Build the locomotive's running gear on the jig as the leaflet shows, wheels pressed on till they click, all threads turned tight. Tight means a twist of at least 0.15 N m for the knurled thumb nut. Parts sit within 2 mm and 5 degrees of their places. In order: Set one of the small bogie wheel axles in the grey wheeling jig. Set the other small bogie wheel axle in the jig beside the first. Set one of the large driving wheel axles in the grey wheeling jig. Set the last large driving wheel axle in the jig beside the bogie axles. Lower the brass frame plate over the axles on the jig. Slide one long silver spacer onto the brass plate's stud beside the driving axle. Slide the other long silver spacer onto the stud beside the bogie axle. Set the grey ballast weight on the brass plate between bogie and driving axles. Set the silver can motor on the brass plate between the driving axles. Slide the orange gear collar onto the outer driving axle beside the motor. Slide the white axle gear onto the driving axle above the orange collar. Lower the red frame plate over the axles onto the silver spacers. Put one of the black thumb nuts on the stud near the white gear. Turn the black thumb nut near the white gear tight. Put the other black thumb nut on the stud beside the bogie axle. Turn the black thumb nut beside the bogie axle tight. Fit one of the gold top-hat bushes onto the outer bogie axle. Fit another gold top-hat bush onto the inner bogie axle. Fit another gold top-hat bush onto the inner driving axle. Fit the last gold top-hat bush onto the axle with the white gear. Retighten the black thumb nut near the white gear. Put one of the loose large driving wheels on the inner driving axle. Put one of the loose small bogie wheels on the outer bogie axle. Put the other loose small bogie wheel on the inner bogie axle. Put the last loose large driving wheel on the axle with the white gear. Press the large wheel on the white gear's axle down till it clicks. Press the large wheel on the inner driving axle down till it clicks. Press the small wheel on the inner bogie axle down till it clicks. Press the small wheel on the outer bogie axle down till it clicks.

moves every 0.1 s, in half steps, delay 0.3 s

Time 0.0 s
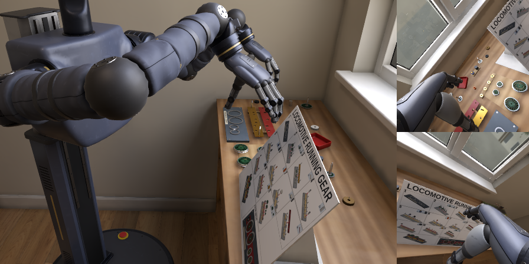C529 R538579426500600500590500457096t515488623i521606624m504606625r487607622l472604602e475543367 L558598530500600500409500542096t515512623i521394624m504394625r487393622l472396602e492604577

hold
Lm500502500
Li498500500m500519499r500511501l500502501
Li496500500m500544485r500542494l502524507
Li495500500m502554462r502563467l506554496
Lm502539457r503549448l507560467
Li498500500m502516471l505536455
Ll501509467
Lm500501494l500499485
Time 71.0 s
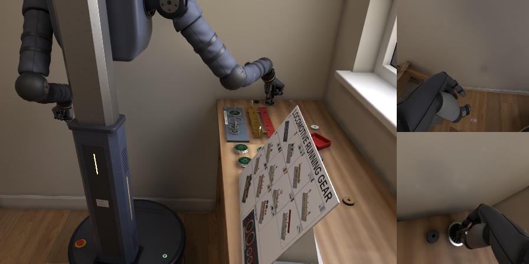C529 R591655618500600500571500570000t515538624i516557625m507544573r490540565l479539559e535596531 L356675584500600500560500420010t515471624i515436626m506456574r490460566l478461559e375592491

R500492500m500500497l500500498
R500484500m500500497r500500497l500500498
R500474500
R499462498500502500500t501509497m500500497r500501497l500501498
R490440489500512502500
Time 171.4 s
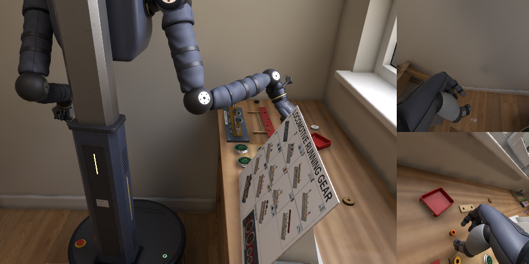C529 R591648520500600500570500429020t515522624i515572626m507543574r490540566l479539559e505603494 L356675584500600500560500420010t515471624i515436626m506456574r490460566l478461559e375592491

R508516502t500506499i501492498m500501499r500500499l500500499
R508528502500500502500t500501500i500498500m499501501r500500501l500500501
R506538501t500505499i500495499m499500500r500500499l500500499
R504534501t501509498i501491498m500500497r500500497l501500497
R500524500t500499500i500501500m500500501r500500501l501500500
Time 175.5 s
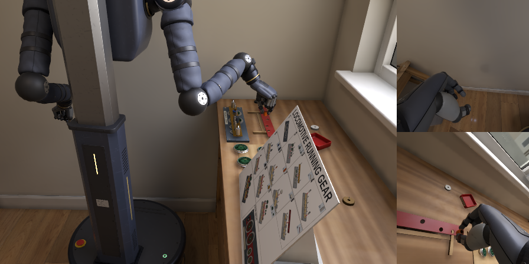C529 R570638551501600499595498469001t515536624i516559625m506545563r490543556l478542550e501603492 L356675584500600500560500420010t515471624i515436626m506456574r490460566l478461559e375592491

R434500585500468502500e509510531
R440502580500470500500
R455504561500476500500
R470504540502484500500
R485504519502492500500
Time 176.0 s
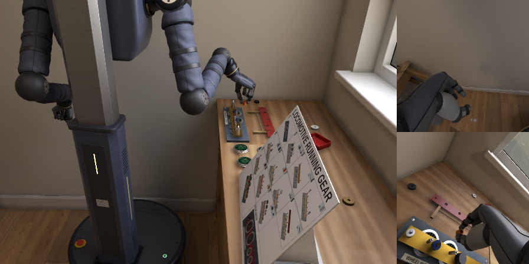C529 R552638575502600498600498499001t516536624i516559625m506545563r490543556l478542550e502606500 L356675584500600500560500420010t515471624i515436626m506456574r490460566l478461559e375592492

R495502505
hold
hold
R502504499
R502508499
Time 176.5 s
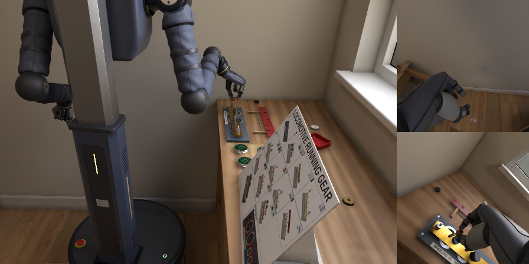C529 R545639584502600499599498513001t516536624i516559625m506545563r490543556l478542550e502607504 L356675584500600500560500420010t515471624i515436626m506456574r490460566l478461559e375592492

R502512499
R500510500
R500506500
hold
hold
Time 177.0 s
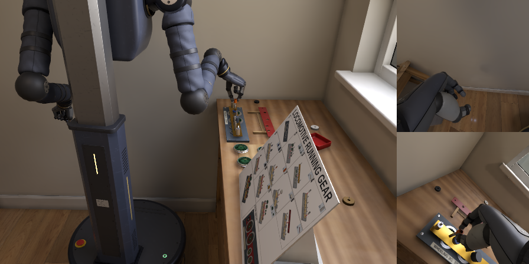C529 R545641584502600499599498513001t516536624i516559625m506545563r490543556l478542550e502607503 L356675584500600500560500420010t515471624i515436626m506456574r490460566l478461559e375592492

R500500500
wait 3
R500504500
R500508500
R500510500
R500510500
R500512500
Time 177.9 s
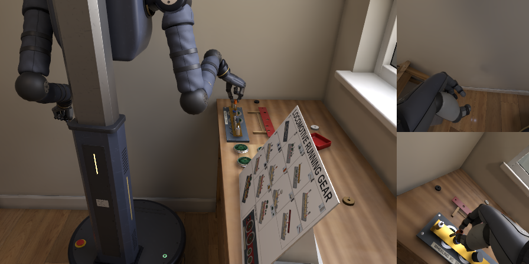C529 R545642584502600499599498513001t516536624i516559625m506545563r490543556l478542550e502607503 L356675584500600500560500420010t515471624i515436626m506456574r490460566l478461559e375592492

R500512500
R500510500
R500510500
R500510500
R500510500
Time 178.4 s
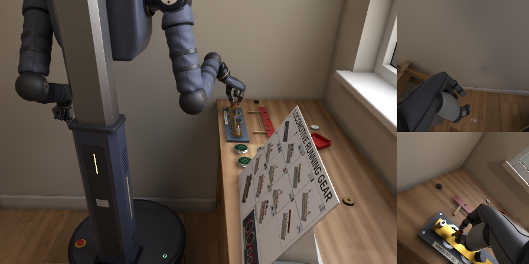C529 R545645584502600499599498512001t516536624i516559625m506545563r490543556l478542550e501607503 L356675584500600500560500420010t515471624i515436626m506456574r490460566l478461559e375592492

R500510500
R500510500
R500510500
R500510500
R500510500
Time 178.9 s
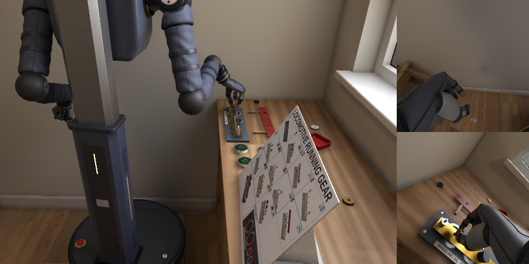C529 R545648584502600499599498513001t516536624i516559625m506545563r490543556l478542550e500608503 L356675584500600500560500420010t515471624i515436626m506456574r490460566l478461559e375592492

R500510500
R500510500
R500510500
R498508500e506500499
R498506500
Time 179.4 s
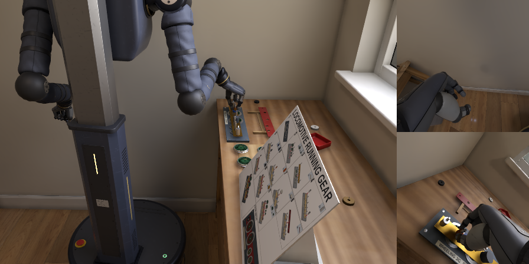C529 R545650584502600499599498513001t516536624i516559625m506545563r490543556l478542550e500608503 L356675584500600500560500420010t515471624i515436626m506456574r490460566l478461559e375592492

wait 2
Rt501506498i500494498
Rt500499500i500499500
Rt500498500i500501500
Rt500497500i500503500
Rt500497500i500504500
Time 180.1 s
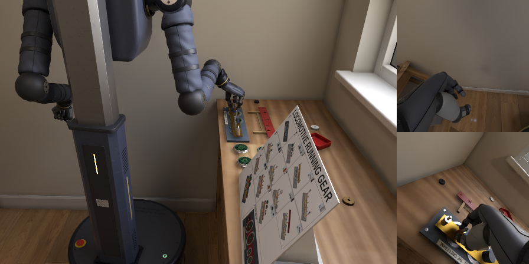C529 R545652584502600499599498513002t516535624i516560625m506545563r490543556l478542550e500608502 L356675584500600500560500420010t515471624i515436626m506456574r490460566l478461559e375592491

Rt500493500i500507500m500500502r500499502l500499501
Ri500504500m500497504r500496504l501498505
Ri499502500m500499508r500499505l500498504
Rt499498500m500499507r500499503l501499505
Rm500500503r500501504l501499504
Rm500500502l501499504
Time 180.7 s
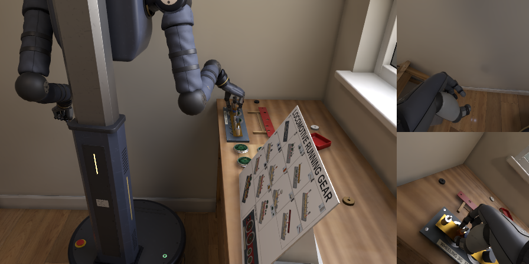C529 R545652584502600499599498513012t516528624i516567625m506544565r490541558l478541552e500608502 L356675584500600500560500420010t515471624i515436626m506456574r490460566l478461559e375592491

Rm500500502r500500503l500500502
Rl500500501
Rm500501502r500500502
Rr500499501
R500492500r500499501
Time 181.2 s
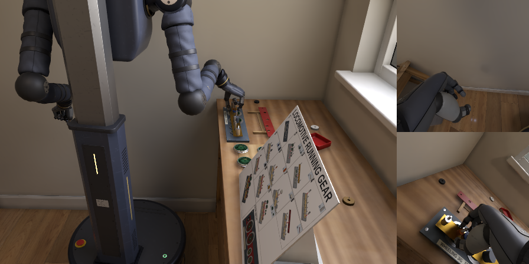C529 R545652584502600499599498513013t515526624i515567626m507542573r490541565l479539559e500608502 L356675584500600500560500420010t515471624i515436626m506456574r490460566l478461559e375592491

R500478500
R502458500
R502438500
R500438500
R498456500
R500476500
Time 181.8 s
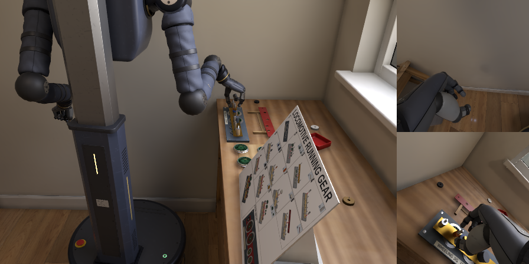C529 R545645584502600499599498512014t515526624i515567626m507543574r490540566l479539559e501608503 L356675584500600500560500420010t515471624i515436626m506456574r490460566l478461559e375592491

hold
hold
R500500500
hold
Rt500499500i500502500
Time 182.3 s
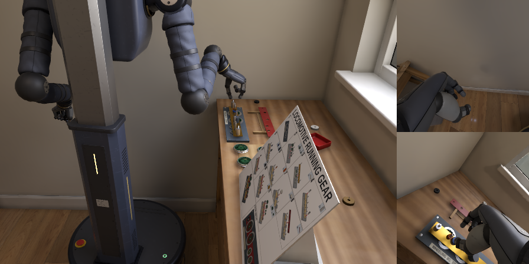C529 R545637584502600499599498513014t515526624i515567626m507543574r490540566l479539559e502608504 L356675584500600500560500420010t515471624i515436626m506456574r490460566l478461559e375592491

Rt500491502i499512502
Rt500477502i499525501
Rt500468499i500532498
Rt500472496i501525496
Rt500483497
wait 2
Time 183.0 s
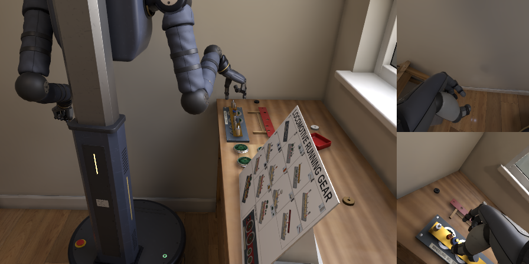C529 R545637584502600499599498513048t515504626i514592627m507543574r490540566l479539559e502608504 L356675584500600500560500420010t515471624i515436626m506456574r490460566l478461559e375592491

hold
R518500494t500505501i500496501e514494495
R540500487500502500500t500515502i500484501e523490491
R567502477500506502500t501515500i500482497e528488488
R589502470500506502500t500512495i500486491e532486487
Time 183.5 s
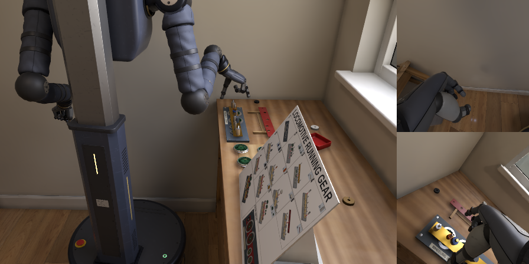C529 R545637584502600499599498513071t515488623i515605624m507543574r490540566l479539559e502608504 L356675584500600500560500420010t515471624i515436626m506456574r490460566l478461559e375592491

R601502464500506500500t500510489i501487484e538484488
R603502463500508500500t500511484i500493489e540482489
R605500463500508500500t500505491i500497493e541482493
R605500463500508498500t500505493i500499498e540482497
R605502463500508498500t500502500i500499500e541482502
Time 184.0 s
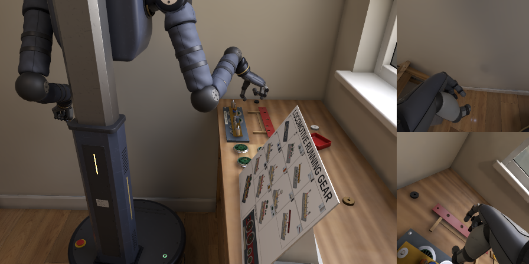C529 R567638577501600499600499507036t515510617i516579612m507543574r490540566l479539559e510604502 L356675584500600500560500420010t515471624i515436626m506456574r490460566l478461559e375592492

R605502463502508500500t500502498i500499500e542480506
R605500463502508500500t500502499i500498499e543478508
R605500463500506498500t501504498i501496498m500500498r500501498l500500499
R605506465500506498500t501500499i500501500m500500501r500500501l500500501
R601514464500508500500i500502500r500500501l500500501
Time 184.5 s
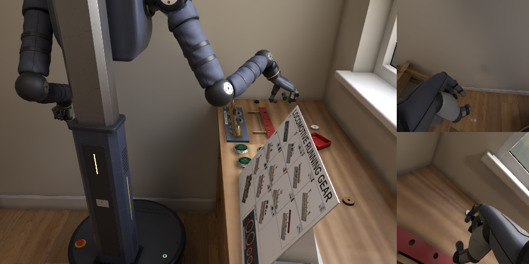C529 R596638567500600500600500500029t516516608i516577608m507543574r490540566l479539559e522599502 L356675584500600500560500420010t515471624i515436626m506456574r490460566l478461559e375592491

R590534468500508500500t500498500
R572552476500508498500
R540556487
R513546497498502500500
R500526500498502500500
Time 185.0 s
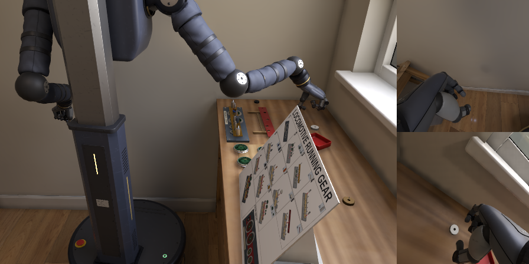C529 R623643557499600500600501493028t516517607i516577607m507543575r490540566l478539560e534593507 L356675584500600500560500420010t515471624i515436626m506456574r490460566l478461559e375592492

hold
hold
hold
R502508500
R504518501
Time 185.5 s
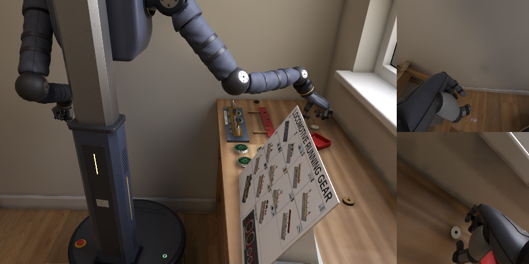C529 R626651556499600500600500491028t516517607i516577607m507543575r490540566l478539560e536593512 L356675584500600500560500420010t515471624i515436626m506456574r490460566l478461559e375592491

R506532501
R504542501500500498500
R502536500
R500524500
R498512500
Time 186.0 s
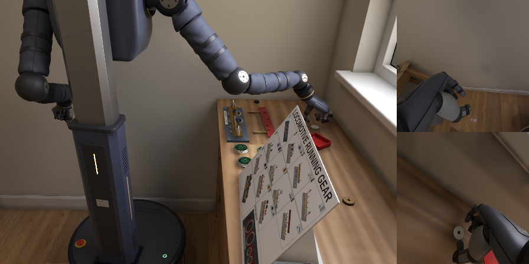C529 R627657556500600500600500491028t516517607i516577607m507543575r490540566l478539560e536594514 L356675584500600500560500420010t515471624i515436626m506456574r490460566l478461559e375592492

hold
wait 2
Rt500506499i500495500
hold
Ri501495501
Rt501502500i501495500
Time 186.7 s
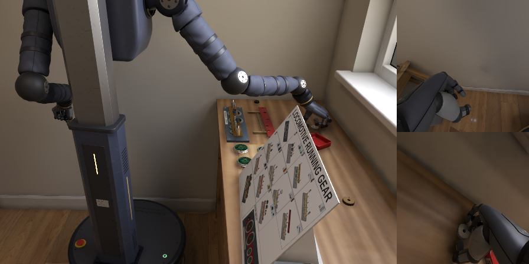C529 R627661556500600500600500491028t516517607i516577607m507543575r490540566l478539560e536594517 L356675584500600500560500420010t515471624i515436626m506456574r490460566l478461559e375592492

Ri501495500
Rt500499501i500495500
Rt499496500i500495500
Ri500495500
Ri501495500
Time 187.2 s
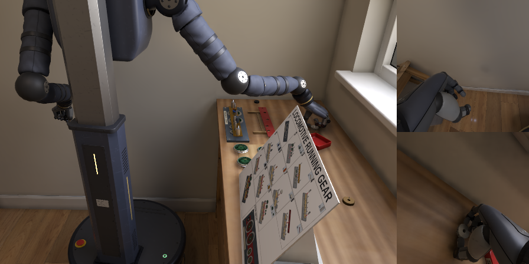C529 R627661556500600500600500491018t517523606i517569608m507543575r490540566l478539560e536594517 L356675584500600500560500420010t515471624i515436626m506456574r490460566l478461559e375592492

Ri501495500
Ri500495500
Ri500495500
Ri500500499
Rt500503499i500498498m500500498r500500499l500500499
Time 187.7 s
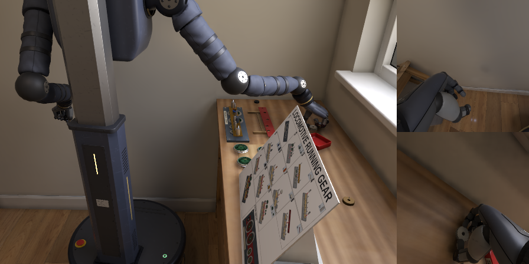C529 R627661556500600500600500491018t516519606i518561608m507543575r490540566l478539560e536594517 L356675584500600500560500420010t515471624i515436626m506456574r490460566l478461559e375592492

Rt501505499i501496497m500500497r500500497l501500497
Ri501496498m500500497
Ri501495498m500500497r500500497l501501497
Rt499502499m500500497r500500497l501500497
Rm500500497r500500497l500500498
